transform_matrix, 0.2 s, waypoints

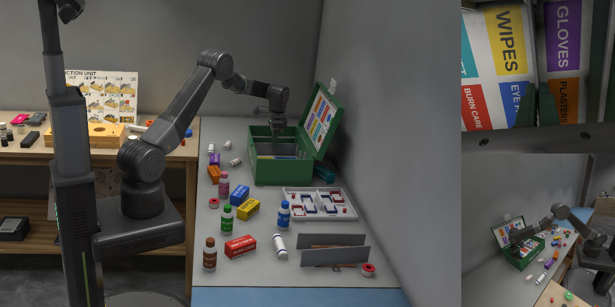R 700 223 861, 0 0 -100, 37 93 0, 3. Base. Camera -279 -1318 1642, 41 81 -42, 90 -43 4
matrix: -0.929 0.370 -0.003 0.700 0.370 0.929 -0.003 0.223 0.002 -0.004 -1.000 0.861; gripper: 0.003
base: 0.000 0.000 0.000

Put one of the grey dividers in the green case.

matrix: -0.925 0.380 0.001 0.700 0.380 0.925 0.000 0.223 -0.001 0.001 -1.000 0.861; gripper: 0.026
